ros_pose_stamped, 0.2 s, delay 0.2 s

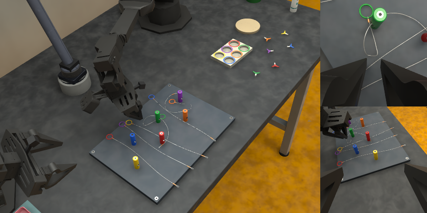R 306 -329 193, 30 76 -58, 91 -40 -6, 66. L 292 -55 45, 25 14 -96, 76 -64 11, 15. Camera 759 -598 819, -40 56 -72, 85 52 -7
right_pose: {position: {x: 0.3062, y: -0.3292, z: 0.1928}, orientation: {x: -0.753, y: -0.473, z: -0.367, w: 0.272}}
right_gripper: {position: 0.0660}
left_pose: {position: {x: 0.2921, y: -0.0551, z: 0.0447}, orientation: {x: -0.895, y: -0.421, z: -0.147, w: 0.010}}
left_gripper: {position: 0.0151}

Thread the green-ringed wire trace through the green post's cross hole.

right_pose: {position: {x: 0.3064, y: -0.3290, z: 0.1928}, orientation: {x: -0.753, y: -0.473, z: -0.368, w: 0.271}}
left_pose: {position: {x: 0.2957, y: -0.0528, z: 0.0347}, orientation: {x: -0.875, y: -0.472, z: -0.108, w: 0.015}}
left_gripper: {position: 0.0097}
